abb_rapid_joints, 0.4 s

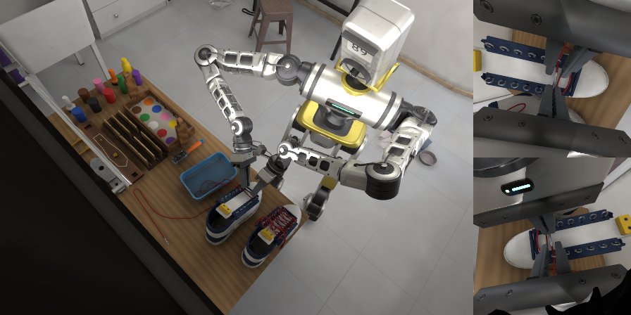R joints 57 79 -80 137 39 -36 -13, 403 -185 889, 61 45 -65, 78 -18 61, 13. L joints 101 -8 -113 99 56 -65 17, 415 -142 885, 56 -23 -79, -78 18 -60, 3. Torso joints 372. Base. Camera 823 -51 1859, -45 -19 -87, -48 88 5
T_ROB_R: MoveAbsJ [56.6,79.2,-80.1,136.6,38.9,-35.5,-12.8], vmax, fine, tool0;
T_ROB_R: g_MoveTo 13.2;
T_ROB_L: MoveAbsJ [101.3,-8.0,-113.4,99.4,56.2,-64.5,17.2], vmax, fine, tool0;
T_ROB_L: g_MoveTo 3.1;
Set_torso [371.7];
Set_base [0.0,0.0,0.0];

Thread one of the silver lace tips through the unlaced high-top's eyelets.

T_ROB_R: MoveAbsJ [59.7,78.3,-83.8,136.5,36.7,-35.9,-10.2], vmax, fine, tool0;
T_ROB_L: MoveAbsJ [101.8,-7.1,-112.7,100.9,56.2,-64.1,17.2], vmax, fine, tool0;
T_ROB_L: g_MoveTo 0.1;
